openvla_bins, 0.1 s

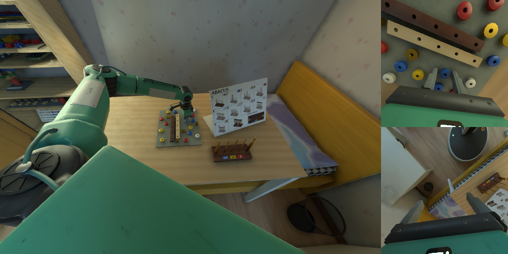R 518 105 164, 0 63 78, -89 -35 28, 110. L -31 -46 853, -1 63 78, -26 -75 60, 37. Base. Head 27 51. Camera 658, 0 -63 -78

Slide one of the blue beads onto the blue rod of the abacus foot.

128 128 128 128 128 128 255 128 128 128 128 128 128 0 128 128 128 128 128
